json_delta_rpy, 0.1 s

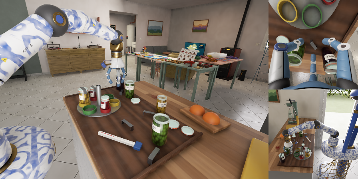R 605 242 99, -1 -1 -100, 33 94 -1, 59, tips 0 -38 147, 33 19 147, -33 19 147. Base. Camera 244 -432 366, 54 75 -38, 81 -58 3

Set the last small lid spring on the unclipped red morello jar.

{"arm": {"position": {"x": 6.7, "y": 6.6, "z": -9.0}, "rotation": {"roll": 0.0, "pitch": 0.0, "yaw": 0.4}}}
